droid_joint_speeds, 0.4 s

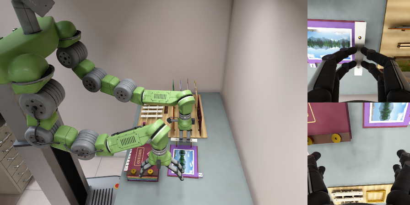R joints 8 -21 74 58 57 -145 60, 472 -256 105, 0 0 -100, 98 -19 0, 126, tips 18 -88 137, 18 88 138, -18 88 138, -18 -88 137. L joints -22 36 28 31 141 117 63, 614 -19 73, 0 0 -100, 18 98 0, 7, tips 18 11 145, 18 -12 145, -18 -12 145, -18 13 146. Torso joints 684. Base. Camera 465 -847 904, 0 82 -57, 100 -5 -7

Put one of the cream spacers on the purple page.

[0.00, 0.00, 0.00, 0.00, 0.00, 0.00, 0.00, 0.00, 0.000, 0.000, 0.000, 0.000, 0.000, 0.000, 0.000, 0.000, 0.000, 0.000, 0.000, 0.000, 0.00, 0.03, -0.12, 0.00, 0.07, -0.13, 0.07, 1.00, 0.000, 0.000, 0.000, 0.000, 0.000, 0.000, 0.000, 0.000, 0.000, 0.000, 0.000, 0.000, 0.000, 0.000, 0.000, 0.000]
